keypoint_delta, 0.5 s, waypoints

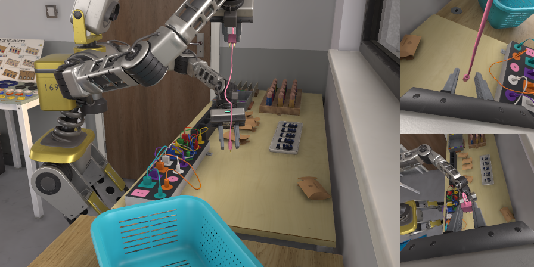R 89 116 1106, 9 77 64, 99 0 -14, 22. L 94 457 1155, 4 69 -72, -100 6 0, 36. Base. Camera 1320, 0 34 94, 100 0 0

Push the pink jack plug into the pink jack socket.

R500500500522500497478500503 L501496504537500501465504501 B500500500
